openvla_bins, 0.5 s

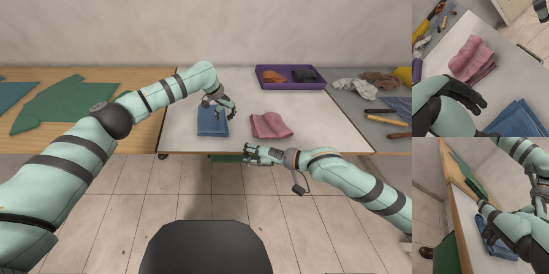R 167 82 497, -29 38 88, -76 -65 3, 0, tips 54 80 67, 19 68 88, 4 71 93. L 74 -82 575, -10 59 80, -99 3 -15, 36, tips 13 -15 104, 18 -64 105, 3 -63 105. Base. Head 0 45. Camera 1327, 0 -58 -81

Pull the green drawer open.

155 151 143 150 139 186 0 128 128 128 128 128 128 128 128 128 128 128 128 128 128 128 114 128 128 128 128 128 128 128 128 128 128 128 128 128 128
